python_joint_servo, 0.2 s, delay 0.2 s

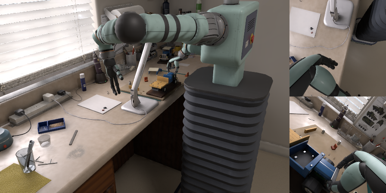R joints -3 29 -21 131 41 -94 69, 350 -189 82, 1 18 -98, 100 -5 0, 18, tips 13 19 104, 13 60 105, 5 38 53. L joints 68 89 -76 112 134 -114 45, 300 398 231, -71 41 -57, -49 29 82, 81, tips 13 10 103, 18 -89 104, 3 -90 105. Torso joints 409. Base. Camera -273 1112 612, 49 -76 -43, -85 -52 -4
right.servo_j([-0.051, 0.503, -0.359, 2.287, 0.707, -1.645, 1.203])
right.gripper.move(0.018)
right.move_thumb(0.013, 0.019, 0.104)
right.move_index(0.013, 0.060, 0.105)
right.move_middle(0.005, 0.038, 0.053)
left.servo_j([1.179, 1.546, -1.319, 1.960, 2.343, -1.987, 0.793])
left.gripper.move(0.081)
left.move_thumb(0.013, 0.010, 0.103)
left.move_index(0.018, -0.089, 0.104)
left.move_middle(0.003, -0.090, 0.105)
torso.move(0.409)
base.move(0.000, 0.000, 0.000)

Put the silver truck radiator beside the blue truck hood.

right.servo_j([-0.059, 0.504, -0.371, 2.255, 0.675, -1.594, 1.183])
right.gripper.move(0.001)
right.move_thumb(0.016, 0.050, 0.092)
right.move_index(0.017, 0.029, 0.092)
left.servo_j([1.180, 1.543, -1.319, 1.957, 2.344, -1.989, 0.794])
